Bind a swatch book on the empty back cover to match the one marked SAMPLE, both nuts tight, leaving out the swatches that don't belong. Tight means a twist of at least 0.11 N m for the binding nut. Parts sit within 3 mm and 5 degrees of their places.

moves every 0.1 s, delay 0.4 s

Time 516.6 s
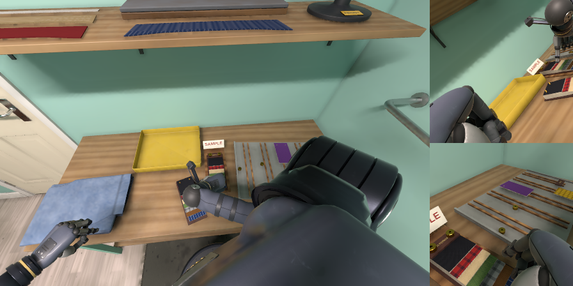C552 R496672334483585550595500531060t515495624i515595627m506543574r490540566l479539559e551629274 L396649274522587544460550423000t521456580i518452625m506456575r490460566l478462560e400606164 E458552

R555502504501504499500e537479492
R555503503501504500500e536478493
R555504503500504500500e534477493
R555504503500504500500e531475493
R555504504501504500500e527475491
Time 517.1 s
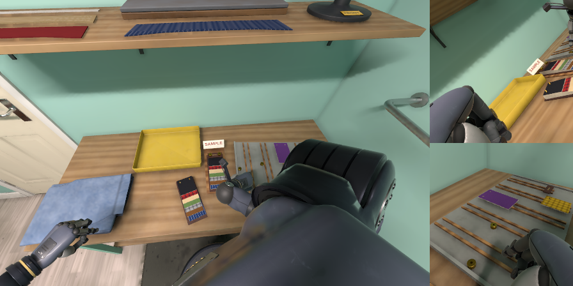C552 R526673336486585552597500526060t515495624i515595627m506543574r490540566l479539559e571622261 L395649274522587544460550423000t521456580i518452625m506456575r490460566l478462560e400606164 E458552

R555505504501503500500e516481481
R555505504500503500500e503488470
R555504503500504500500e496492468
R555504502500504499500e496494475
R555505502500503499500e498495482
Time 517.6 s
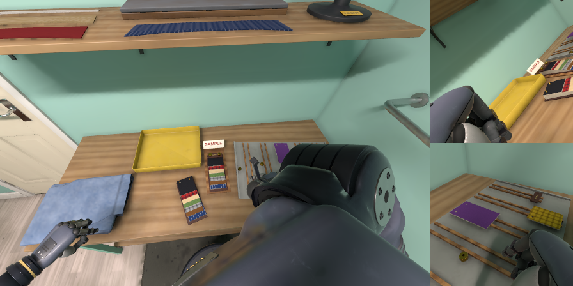C552 R555675338490584554598500519060t515495624i515595627m506543574r490540566l479539559e588609257 L395649274522587544460550423000t521456580i518452625m506456575r490460566l478462560e400606164 E458552

R555505503500503500500e497497486
R555505504501504500500e502495494
R555505503501504500500e503496499
R555504503500504499500e503497502
R554504503500504499500e507496507
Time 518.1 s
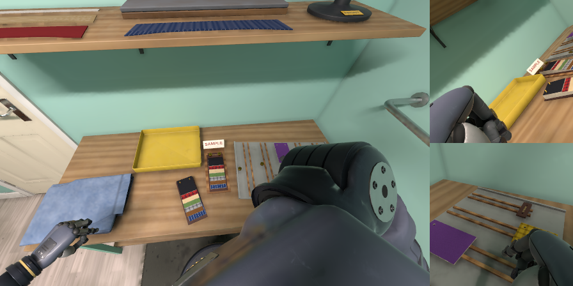C552 R585677340493584554599500514060t515495624i515595627m506543574r490540566l479539559e589604244 L396649274522587544460550423000t521456580i518452625m506456575r490460566l478462560e400606164 E458552

R554504504501503500500e512493512
R555505504500503500500e514492515
R555505503500504500500e514492518
R553504503500504500500e513493520
R550503503500503499500e511494520
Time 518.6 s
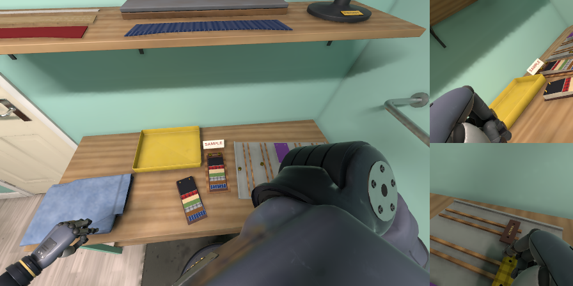C552 R614680342496583555600500507060t515495624i515595627m506543574r490540566l479539559e591602244 L396649274522587544460550423000t521456580i518452625m506456575r490460566l478462560e400606164 E458552

R538503503500502499500e507496518
R525502502500502500500
R512500501
hold
hold
